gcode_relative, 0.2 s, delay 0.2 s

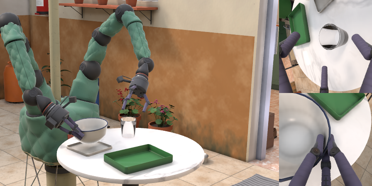R 565 -289 82, 68 44 -59, 73 -45 51, 9. L 516 29 131, 32 -68 -66, -92 -6 -38, 102. Camera 1926 -1319 645, -69 69 -22, 70 71 1

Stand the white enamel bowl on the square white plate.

T1 G91 G1 X0.0 Y0.0 Z0.0 A0.0 B0.0 C0.0 S0.0
